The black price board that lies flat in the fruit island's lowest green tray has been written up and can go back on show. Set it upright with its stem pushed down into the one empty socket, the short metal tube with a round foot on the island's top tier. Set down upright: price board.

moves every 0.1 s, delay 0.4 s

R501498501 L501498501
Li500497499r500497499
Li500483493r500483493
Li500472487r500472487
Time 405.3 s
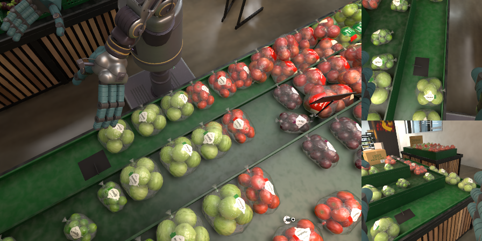C566 R335710454495508400400506506202t500381732i537616735m500616735r463616735e346600582 L413705363445573459440501580201t500620732i537383734m500383734r463383734e528578461

Li500462478r500462478
Li500473482r500473482
Li500481485r500481485
Li500490491r500490491
hold
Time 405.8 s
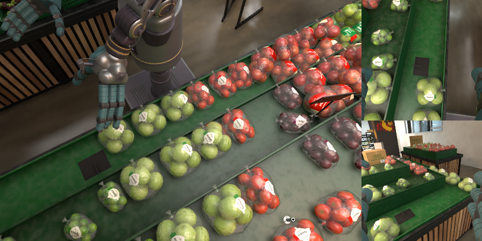C566 R335710454495508400400506506202t500381732i537616735m500616735r463616735e346600582 L413705363445573459440501580201t500620732i537362726m500383734r463362726e528578461

Lt500499500m500501500
L500497501498502499500t500494500m500506500
L498496500496505497500t500488500m500512500
L495493498492510493500t500489500m500512500
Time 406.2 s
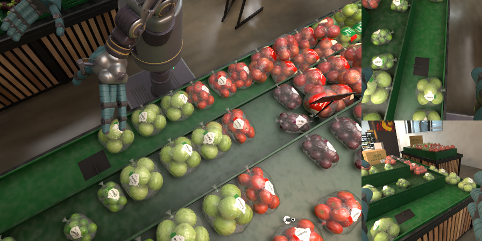C566 R335710454495508400400506506202t500381732i537616735m500616735r463616735e346600582 L413705363445573459440501580201t500620732i537338708m500383734r463338708e528578461

L493491496489513490500t500490500m500511500
L491489494486517487500t500493500m500511500
L489488492483521484500t500494500m500511500
L488488491481524482500t500494500m500511500
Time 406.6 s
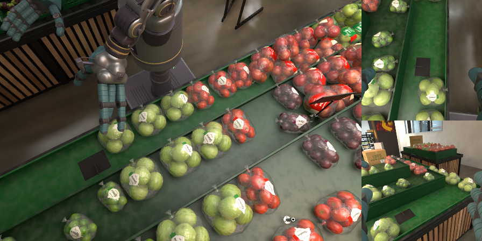C566 R335710454495508400400506506202t500381732i537616735m500616735r463616735e346600582 L412704362445573458444505583190t500611732i537336706m500392735r463336706e528578461

L488489490481524481500t500493499m500511500
L488491490482523481500t500492499m500511500
L487493490482522480500t500492499m500511500
L487497489483521479500t500492500m500511500
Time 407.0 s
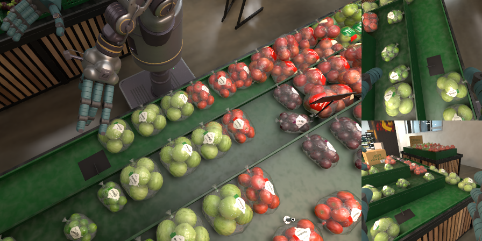C566 R335710454495508400400506506202t500381732i537616735m500616735r463616735e346600582 L408701359449574457471533590168t500602733i537336706m500406735r463336706e524577460

L486499488483521478500t500491500m500512500
L486503486484520476500t500491500m500512500
L485507485484519475500t500490500m500512500
L483513484485518474500t500490500m500512500
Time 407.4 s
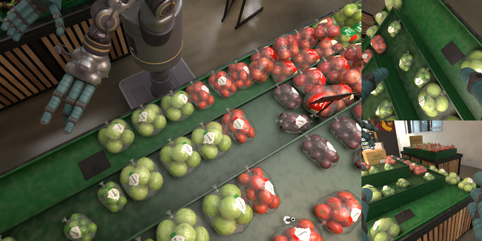C566 R335710454494508400400506506202t500381732i537616735m500616735r463616735e346600582 L403698355455576454514557581146t500593732i537336706m500419735r463336706e518575456

L480519483485517473500t500490500m500512500
L478526483486514473500t500490500m500512500
L476532484486510475500t500490500m500512500
L474536486487508477500t500490500m500512500
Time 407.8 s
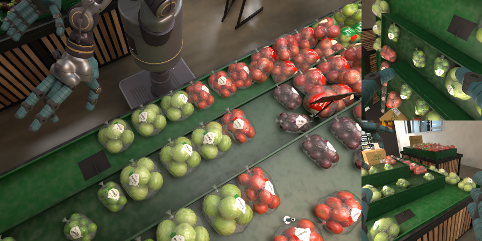C566 R335710454494508400400506506202t500381732i537616735m500616735r463616735e346600582 L397701349467579448556560557122t500584732i537336706m500433735r463336706e505573449

L475539490488505480500t500489500m500512500e423519466
L476541494490503483500t500488500m500512500
L479543497490501486500t500488500m500512500
L481547500492499488500t500488500m500512500
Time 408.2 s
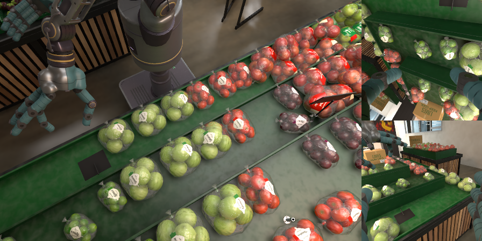C566 R335710454494508400400506506202t500381732i537616735m500616735r463616735e347599582 L388713341486578439585541534097t500573732i537336706m500447735r463336706e483575434

L483550502493497490500t500488500m500513500e427540476
R501499501 L485554504494495492500t500488500m500506500e430546478
L488559506495494494500t500488500m500506500
L491563509498493495500t500488500
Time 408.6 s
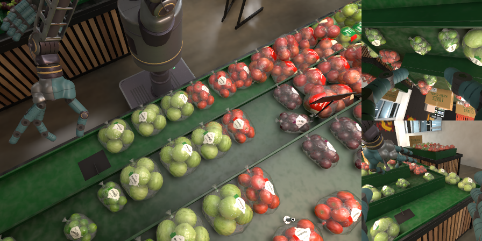C566 R335710454494508400400506506202t500381732i537616735m500616735r463616735e347599582 L379730338502571430594523526070t500560732i537336706m500462735r463336706e454584421

L493566511500492497500t500487500
L494567511502492498500t500487500
L495568510503492500500t500493500m500501500
L495568509504493501500t500496498i500503503m500509497r500503503
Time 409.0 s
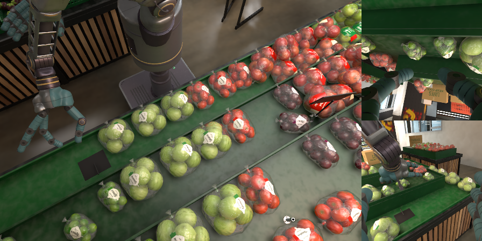C566 R335711454494508401400506506202t500381732i537616735m500616735r463616735e347599582 L373753339516566426594513533047t500547732i537336706m500471735r463336706e425601413

L496569508504495502500t500498500i500500501m500501500r500500501e473555486
L498565506504497503500t500497499m500503499e479552487
L500558504503498503500t500491498i500506505m500510497r500506505e484546490
L501549503t500499501i500500499m500497501r500500499e488539493
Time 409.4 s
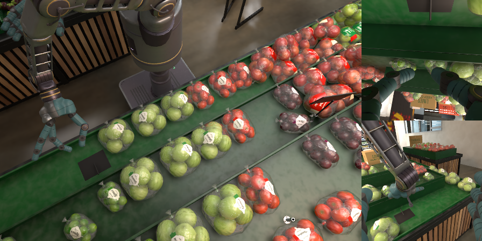C566 R335710455494508401400506506202t500381732i537616735m500616735r463616735e347599582 L371781343528566431589509545032t500534732i537336706m500473735r463336706e404623409

L501540503t500499500i500500499m500499500r500500499e491534494
L502531503501501503500t500501501i500495496m500491502r500495496e494525496
L502522502
L502513501
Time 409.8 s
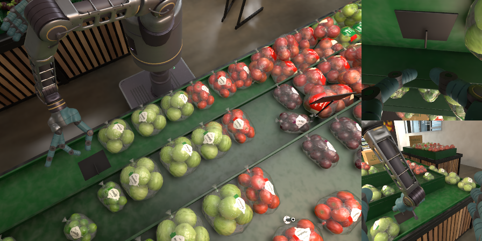C566 R335711454494508401400506506202t500381732i537616735m500616735r463616735e347599582 L369807345532569435586507551020t500529731i537339710m500481732r463339710e394645405

L501505501
L501500501
hold
hold
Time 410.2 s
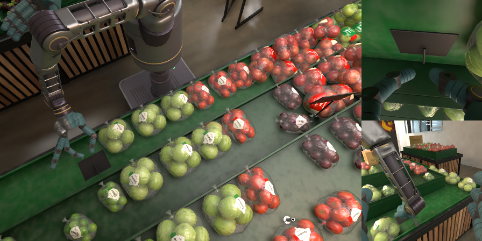C566 R335710454495508400400506506202t500381732i537616735m500616735r463616735e347599582 L370819346531570435586509551027t500530731i537335706m500474734r463335706e390656404

hold
hold
L501497501
hold
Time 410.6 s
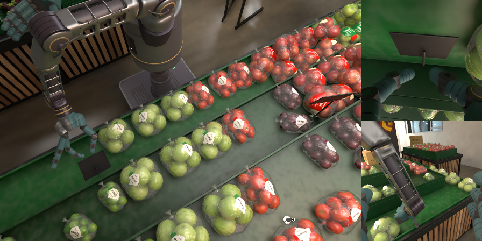C566 R335710455495508400400506506202t500381732i537616735m500616735r463616735e347599582 L370820346530570435586509550028t500530731i537335706m500473734r463335706e390657404

L501497501
hold
hold
L507501491t500498500m500502500
L513505480t500497499i500502501m500505498r500502501
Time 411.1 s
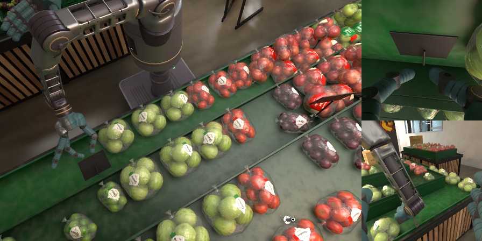C566 R335710454495508400400506506202t500381732i537616735m500616735r463616735e347599582 L370820346530570436586509550028t500530731i537335706m500473734r463335706e390657404

L521512467501499500500t500499500i500501500m500501500r500501500
L523517461501499500500t500496499i500501501m500506498r500501501
L523521463t500491497i500508507m500513496r500508507
L518522471t500499500i500499500m500501500r500499500e509526484
L511520483t500502501m500495502
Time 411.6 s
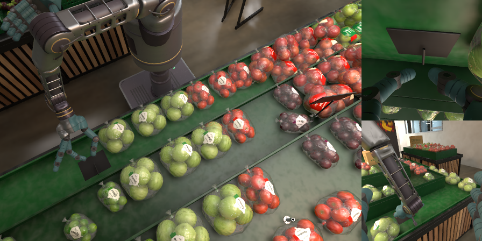C566 R335710455495508400400506506202t500381732i537616735m500616735r463616735e347599582 L373821341530570436586509550024t500528731i537337708m500476733r463337708e391658402

L507515490t500505502
L502508497m500495502
Li500499499r500499499
L500498501
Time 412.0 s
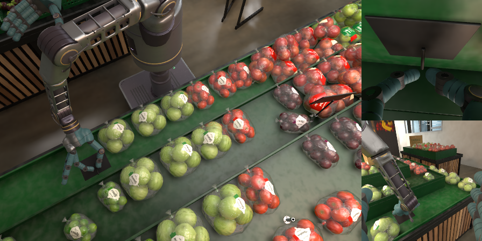C566 R335710454494508400400506506202t500381732i537616735m500616735r463616735e347599582 L380829328532571437585508552011t500523730i537341711m500484731r463341711e395665396

L501498501500500500500
hold
hold
hold
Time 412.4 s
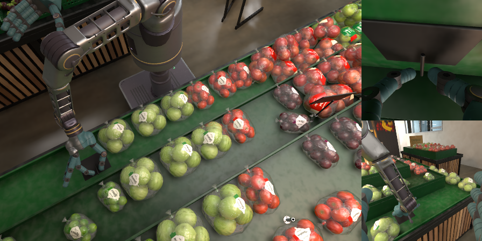C566 R335710454495508400400506506202t500381732i537616735m500616735r463616735e347599582 L381834326531571436585508551024t500527731i537336707m500475734r463336707e396670394

L500499500
L499501501499500501500
L499503501
L500504501
L501503500
